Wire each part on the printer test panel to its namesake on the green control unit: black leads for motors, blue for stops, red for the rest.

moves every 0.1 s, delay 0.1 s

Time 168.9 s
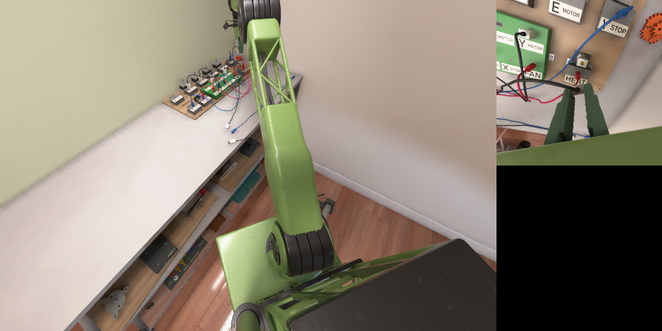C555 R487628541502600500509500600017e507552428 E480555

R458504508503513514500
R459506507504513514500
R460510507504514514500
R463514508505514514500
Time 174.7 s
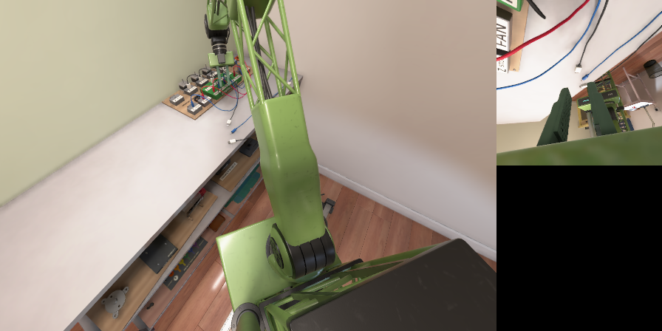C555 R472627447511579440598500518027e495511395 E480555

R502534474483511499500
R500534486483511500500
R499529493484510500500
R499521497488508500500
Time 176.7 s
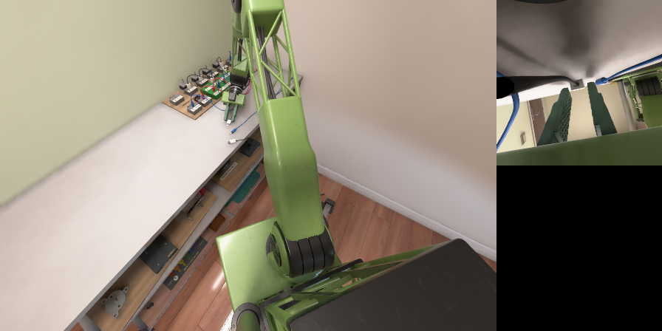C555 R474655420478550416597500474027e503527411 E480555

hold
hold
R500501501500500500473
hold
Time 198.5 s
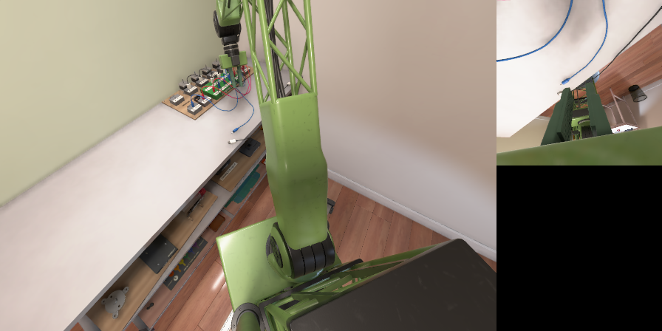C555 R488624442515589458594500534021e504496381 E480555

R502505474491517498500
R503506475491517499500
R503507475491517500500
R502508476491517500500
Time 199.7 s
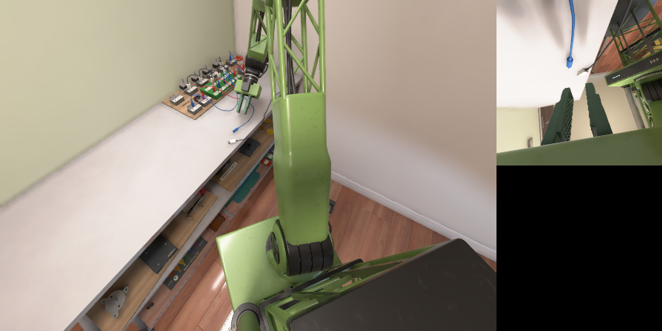C555 R490640416468564430591500458021e519505394 E480555

R498518500493516505500
R499514501493515505500
R499510500495512504500
R499506500497508503500
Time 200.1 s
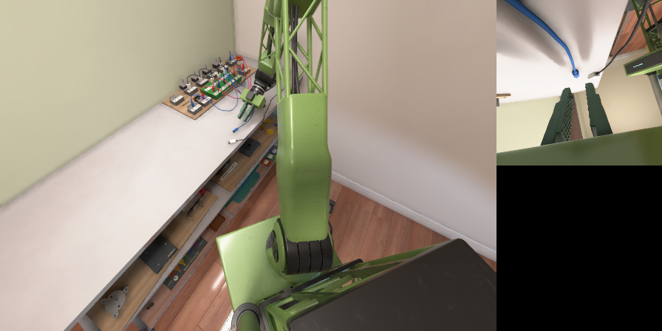C555 R489647415449555433580500440021e526513403 E480555

R499503500499504502500
hold
hold
hold
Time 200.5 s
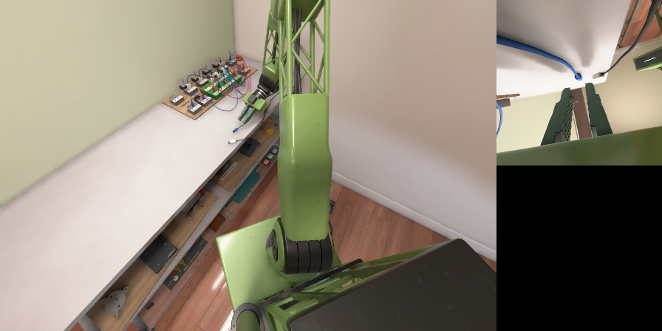C555 R489650415441550437573500432021e529515405 E480555

R494502494
R487504487500500499500
R484505484
R486505485
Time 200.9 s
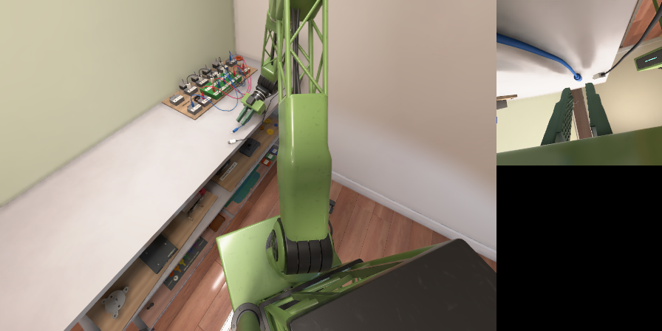C555 R487651414441550437573500432021e526514404 E480555

R490508490
R494511494
R498510497
R500507499
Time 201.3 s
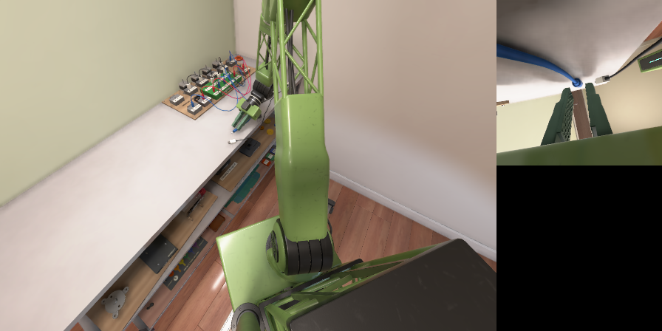C555 R481654408441550437573500432021e522515405 E480555

hold
hold
R500501500500500500479
hold
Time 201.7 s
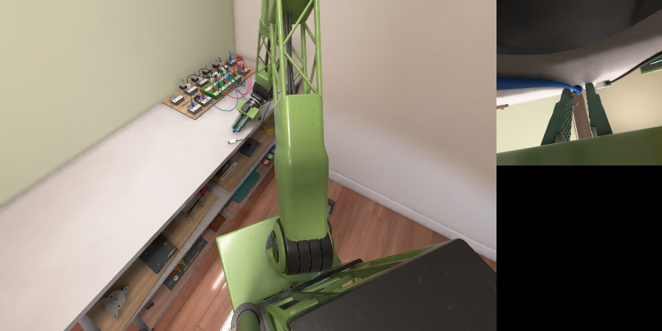C555 R481656408441550437573500432021e522517406 E480555

hold
R500500500
hold
hold
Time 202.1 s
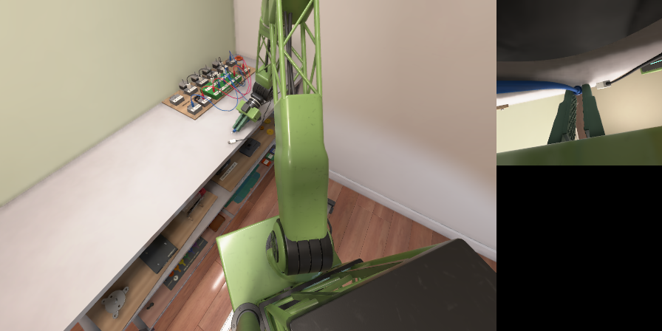C555 R481656408441550437573500432011e522517406 E480555

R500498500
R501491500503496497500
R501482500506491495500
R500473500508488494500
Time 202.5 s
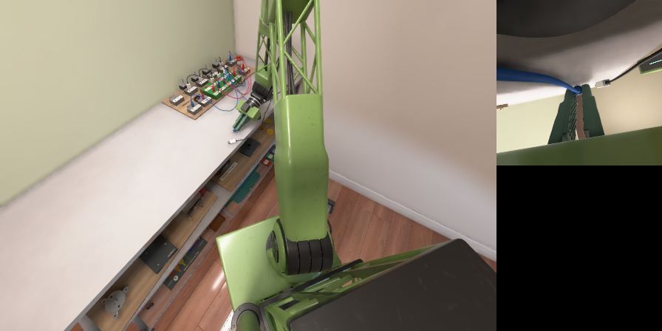C555 R481655407443552436574500433011e521515404 E480555

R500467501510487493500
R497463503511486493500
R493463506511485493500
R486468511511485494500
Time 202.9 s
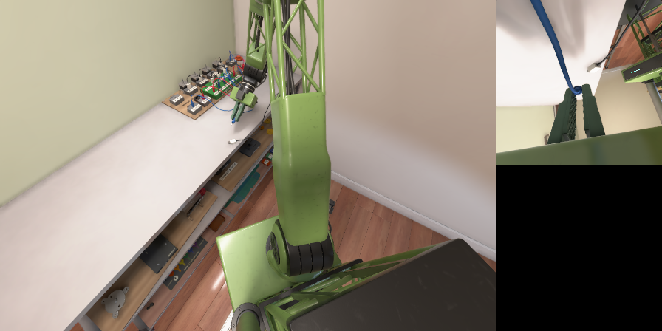C555 R481643408459565436585500447012e515501389 E480555

R480472514511486495500
R475478518512486495500
R471483521513486496500
R469489522513486497500
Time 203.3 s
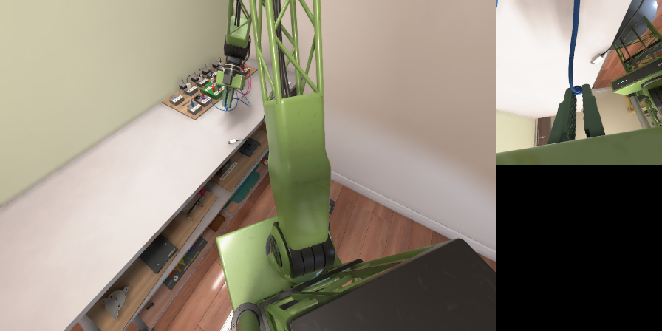C555 R473628414482580442595500469012e506492376 E480555

R469492523512486498500
R468494524513486499500
R467496524513486499500
R467497524513486500500
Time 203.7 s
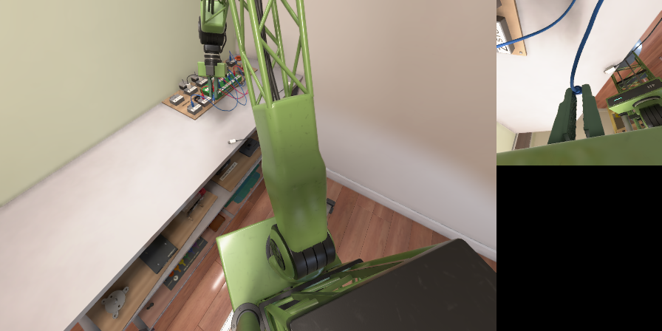C555 R459624425496590456600500491011e495492371 E480555

R467498524513486501500
R467499524514486501500
R466500524514486502500
R466501524513486503500
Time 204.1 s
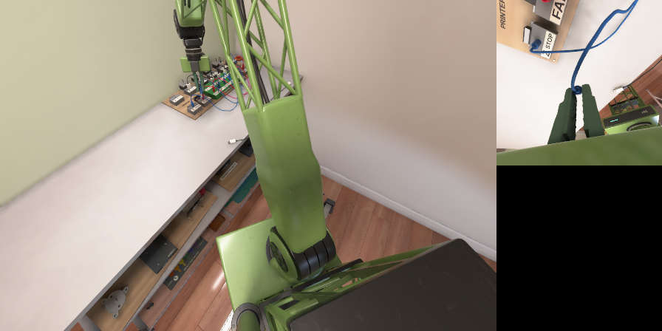C555 R444623435503597475599500512011e486493369 E480555

R466501525513486503500
R466503525513486504500
R466503524512486505500
R467504524512486506500
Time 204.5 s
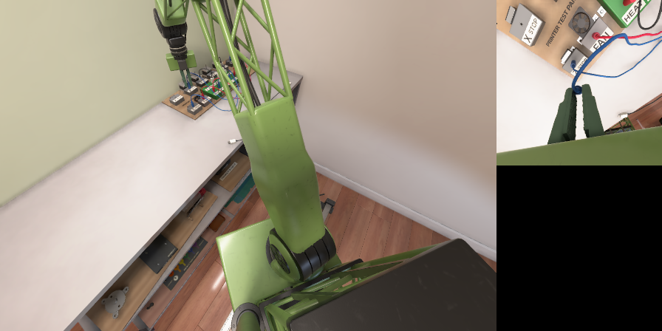C555 R429623446502600495594500534011e478495368 E480555

R466506524512486506500
R466508524512486507500
R466510523511486508500
R468514522511486508500
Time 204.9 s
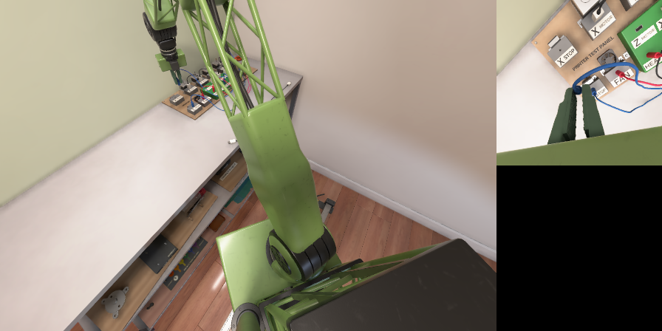C555 R414626457493599511585500553011e472499370 E480555

R471520520511486509500
R479525515510487509500
R488525509509487509500
R494522504507489509500
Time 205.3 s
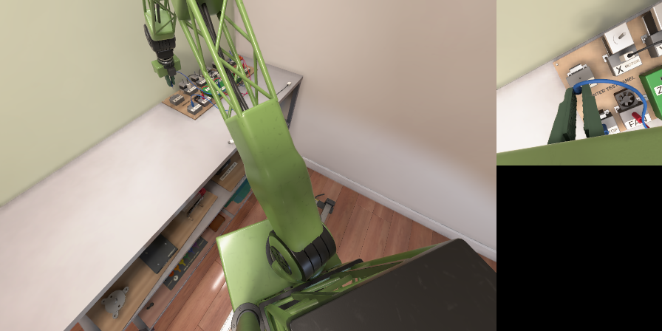C555 R401633465477595524572500570011e468504374 E480555

R498517502505491507500
R500513501504492506500
R500511500504494505500
R501508500503496504500
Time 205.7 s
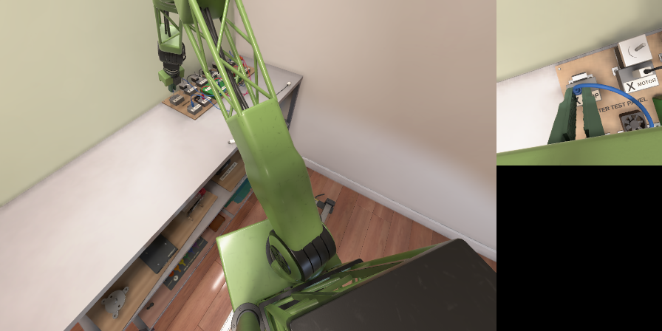C555 R399641466463589527560500580011e469507378 E480555

R501504500501497502500
hold
R500501500
hold
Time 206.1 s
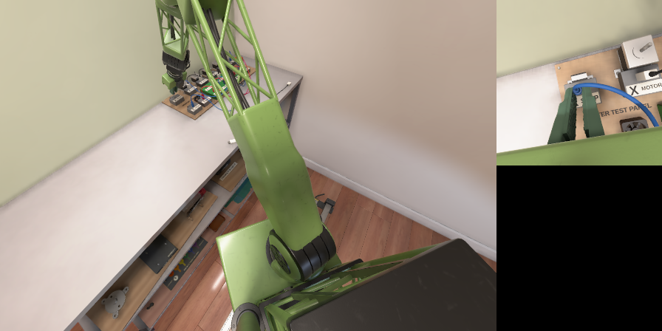C555 R399643466459587528557500582011e470507379 E480555

hold
R500499500
R500500500
R500502500501500500500
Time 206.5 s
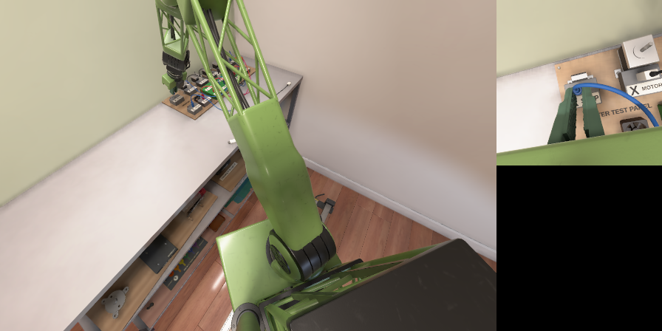C555 R399643466459587528557500582011e470507379 E480555

R500504500
R500505500
R500507500
R500509500
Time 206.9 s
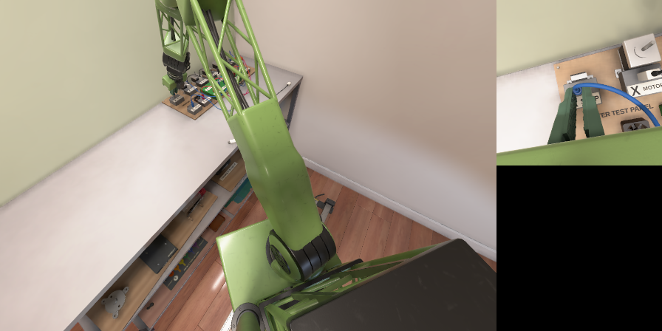C555 R399645466459587529557500582011e469508380 E480555

R500511500
R500513500
R499513500
R499515501499500499500
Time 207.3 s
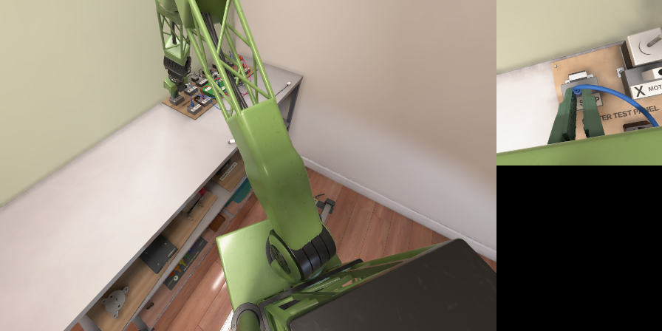C555 R399648467459586529557499582011e468510381 E480555

R499516501
R498517501
hold
R499517500
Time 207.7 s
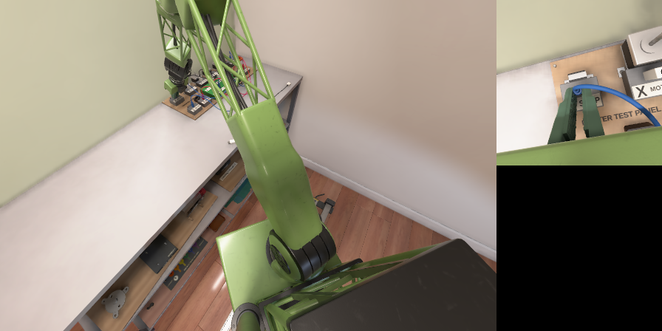C555 R399649467458586529557500582011e467511382 E480555

R500514500
R500506499499500499500
R500500499
R500499499
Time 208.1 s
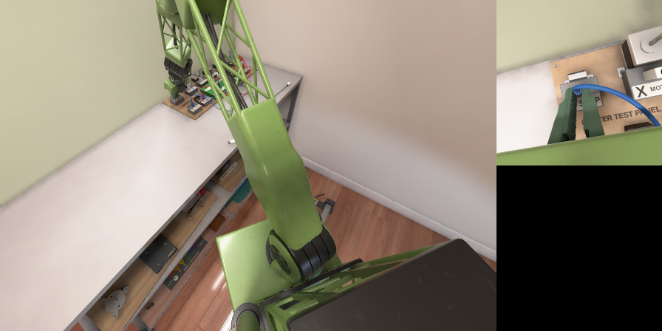C555 R399649467458586529557500582011e468510381 E480555

hold
hold
R500499500500500500510
hold
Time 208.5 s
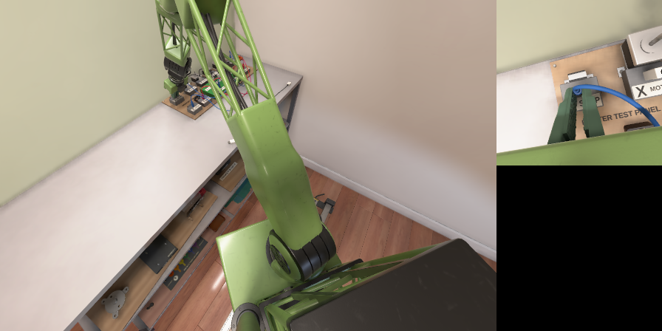C555 R399649466459586529557500582011e468510381 E480555

hold
hold
R502497499
R506487496
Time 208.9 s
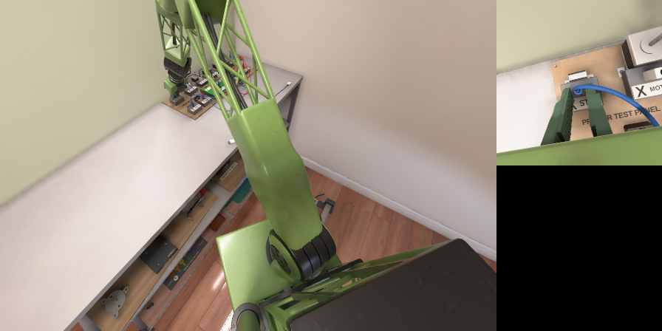C555 R399649466459586529557500582021e468510381 E480555

R508476494
R505468496
R501465499
R500462500
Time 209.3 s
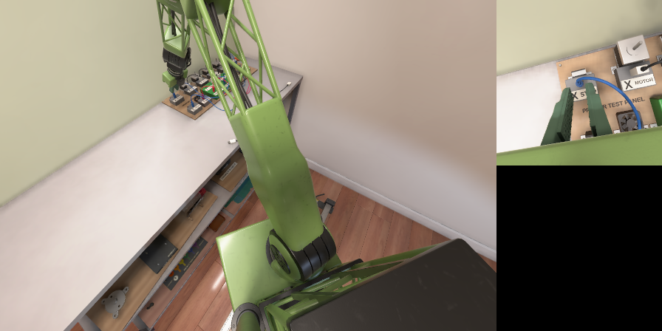C555 R402637465459586529557500582021e472504376 E480555

R500466500
R500481500
hold
hold
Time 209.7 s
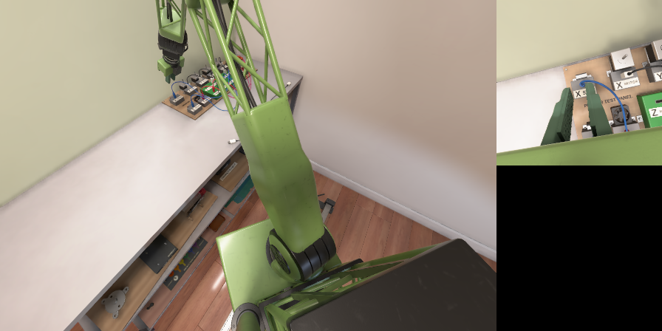C555 R402626465459586529557500582021e475498371 E480555

hold
B500500498
B500500489
B500500478
B500500476
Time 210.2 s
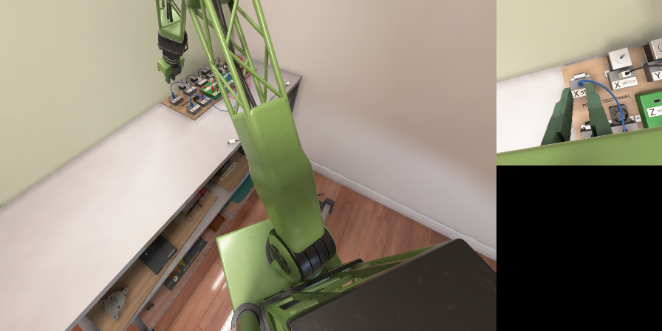C555 R402626465459586529557499582021e476498371 E480555

B500500486
hold
hold
hold
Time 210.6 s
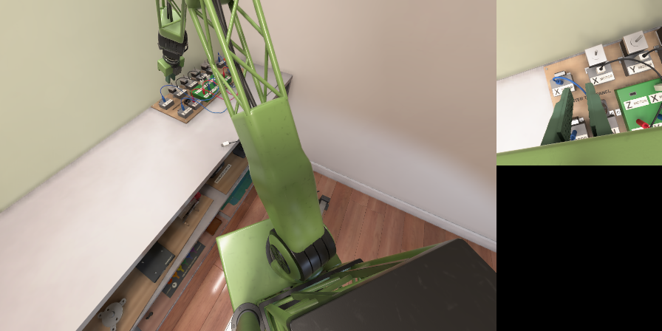C555 R402626465459586529557500582021e475498371 E480555

hold
R504496497498504498505
R508492493496509495500
R514491489495511493500
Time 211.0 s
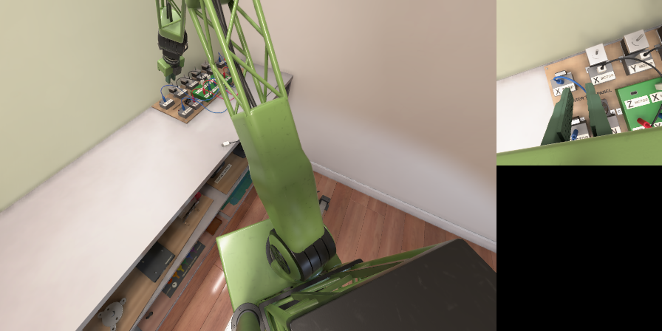C555 R402626464459587529557500582021e476498370 E480555

R518496486494512493500
R522498483493514493500
R524498479492515493500
R525498478492515493500
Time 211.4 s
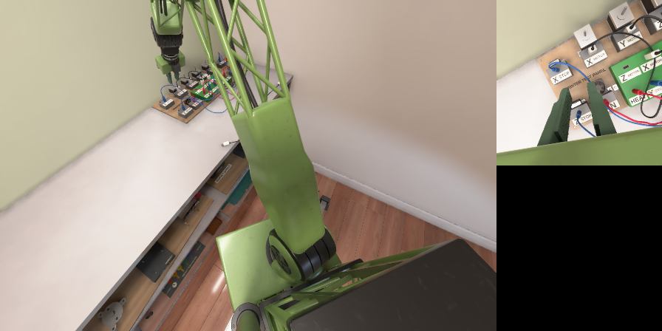C555 R410623458475593527573500569026e476494365 E480555

R525499478491515493500
R525500478490515493500
R526500478490515494500
R525500477490515495500
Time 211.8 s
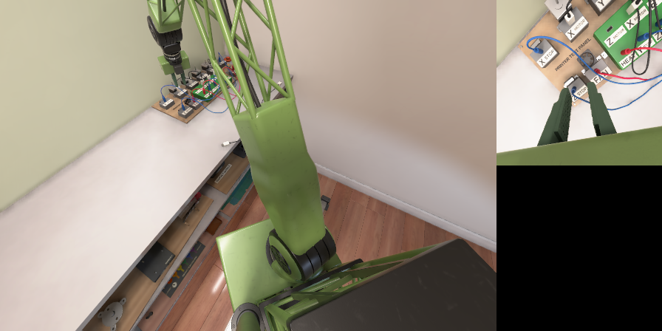C555 R420623450488597520585500553026e479490361 E480555

R525500477489515496500
R524500477489515496500
R525500477489515497500
R525500477489515497500
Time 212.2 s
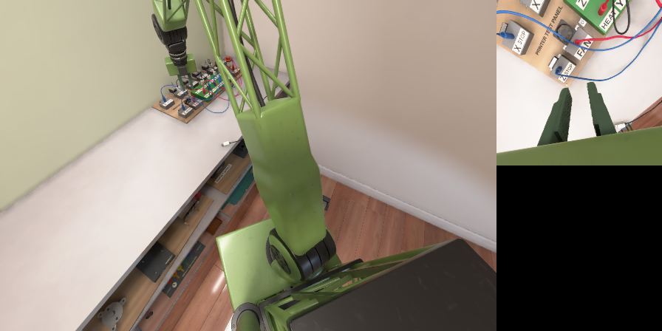C555 R432623438499600504596500529026e482488359 E480555

R524500478489515498500
R523501477488515499500
R524501477488515499500
R524501478489515500500
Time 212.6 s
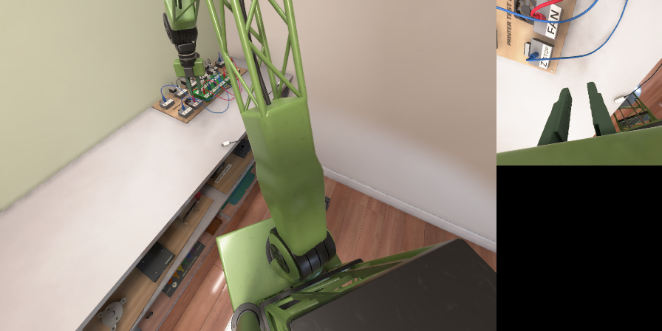C555 R443623428500599488600500506026e487486359 E480555

R523501477489515501500
R524500477489515501500
R523502478488515501500
R523502478488515503500
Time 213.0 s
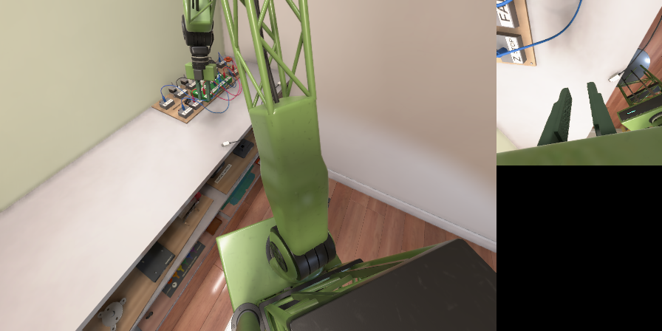C555 R453623418495596472599500483026e494484359 E480555

R523503478489515503500
R523503477490514504500
R522504478490514504500
R522504479490515505500
